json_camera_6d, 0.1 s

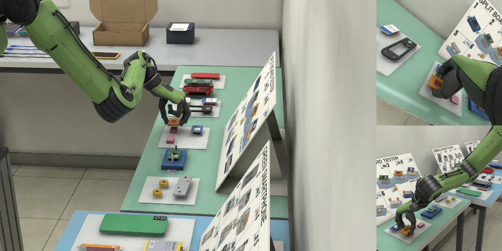R -45 -17 2020, 3 91 41, 99 2 -12, 32, tips 15 23 125, 24 70 125, 6 70 125, -10 40 60. Base. Camera 869, -2 -91 -42
{"arm": {"position": [-0.045, -0.017, 2.020], "rotation": [0.114, -0.413, 0.904, 0.993, 0.015, -0.118], "gripper": 0.032, "thumb": [0.015, 0.023, 0.125], "index": [0.024, 0.070, 0.125], "middle": [0.006, 0.070, 0.125], "ring": [-0.010, 0.040, 0.060]}, "base": [0.000, 0.000, 0.000]}

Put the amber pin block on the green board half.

{"arm": {"position": [-0.045, -0.026, 2.016], "rotation": [0.113, -0.413, 0.904, 0.993, 0.010, -0.120], "gripper": 0.017, "thumb": [0.015, 0.032, 0.123], "index": [0.023, 0.066, 0.125], "middle": [0.006, 0.066, 0.124], "ring": [-0.010, 0.041, 0.058]}, "base": [0.000, 0.000, 0.000]}
